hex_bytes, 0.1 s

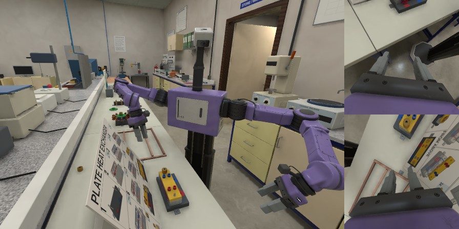R -151 392 744, 24 96 -13, -49 0 -87, 34. L 342 473 432, -63 74 23, 35 1 94, 67. Base. Camera 1505, 1 33 94, 100 -2 0

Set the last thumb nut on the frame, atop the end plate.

7648227A67BA82E8DEA3680080080080080080049A800800800
